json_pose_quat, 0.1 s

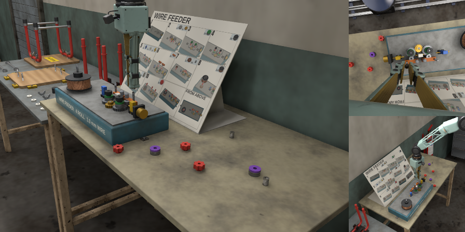R 862 290 992, 0 0 -100, 26 97 0, 14. Base. Camera 309 -644 1308, 57 73 -38, 79 -61 1
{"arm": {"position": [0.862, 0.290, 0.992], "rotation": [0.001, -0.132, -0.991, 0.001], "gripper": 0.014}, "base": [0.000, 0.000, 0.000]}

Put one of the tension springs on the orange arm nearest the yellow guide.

{"arm": {"position": [0.861, 0.290, 0.984], "gripper": 0.000}}
